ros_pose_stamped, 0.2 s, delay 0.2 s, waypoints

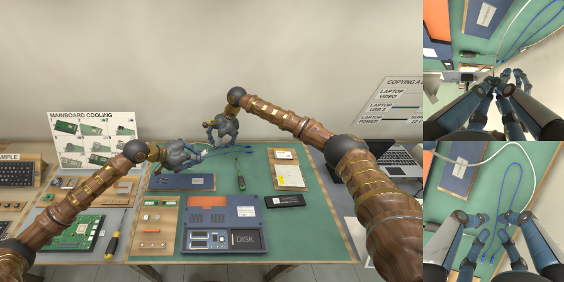R 778 -31 132, -1 24 -97, 94 -34 -9, 31, tips 0 -25 179, 25 0 179, 0 25 179, -25 0 179. L 642 59 188, 39 -68 -62, 48 73 -49, 0, tips 0 8 183, 11 0 184, 1 -10 184, -12 2 185. Base. Camera 118 1 862, 68 0 -73, 0 -100 0
right_pose: {position: {x: 0.7781, y: -0.0313, z: 0.1320}, orientation: {x: -0.814, y: -0.567, z: -0.068, w: 0.102}}
right_gripper: {position: 0.0310}
right_thumb: {thumb_x: 0.0000, thumb_y: -0.0254, thumb_z: 0.1789}
right_index: {index_x: 0.0251, index_y: 0.0000, index_z: 0.1787}
right_middle: {middle_x: 0.0002, middle_y: 0.0252, middle_z: 0.1787}
right_ring: {ring_x: -0.0253, ring_y: 0.0001, ring_z: 0.1790}
left_pose: {position: {x: 0.6417, y: 0.0590, z: 0.1885}, orientation: {x: 0.165, y: 0.885, z: -0.329, w: 0.284}}
left_gripper: {position: 0.0000}
left_thumb: {thumb_x: 0.0000, thumb_y: 0.0085, thumb_z: 0.1828}
left_index: {index_x: 0.0106, index_y: 0.0000, index_z: 0.1840}
left_middle: {middle_x: 0.0015, middle_y: -0.0105, middle_z: 0.1838}
left_ring: {ring_x: -0.0125, ring_y: 0.0023, ring_z: 0.1845}
base: {forward: 0.0000, left: 0.0000, turn_left: 0.000}

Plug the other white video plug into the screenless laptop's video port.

right_pose: {position: {x: 0.8360, y: 0.0032, z: 0.0899}, orientation: {x: -0.899, y: -0.432, z: -0.067, w: -0.026}}
right_gripper: {position: 0.0297}
right_index: {index_x: 0.0258, index_y: 0.0000, index_z: 0.1792}
right_middle: {middle_x: 0.0002, middle_y: 0.0248, middle_z: 0.1789}
right_ring: {ring_x: -0.0257, ring_y: 0.0001, ring_z: 0.1792}
left_pose: {position: {x: 0.6416, y: 0.0588, z: 0.1886}, orientation: {x: 0.165, y: 0.886, z: -0.329, w: 0.280}}
left_thumb: {thumb_x: 0.0000, thumb_y: -0.0080, thumb_z: 0.1742}
left_index: {index_x: -0.0133, index_y: -0.0001, index_z: 0.1715}
left_middle: {middle_x: 0.0004, middle_y: 0.0137, middle_z: 0.1716}
left_ring: {ring_x: 0.0121, ring_y: 0.0002, ring_z: 0.1714}
base: {forward: -0.0002, left: 0.0005, turn_left: 0.000}
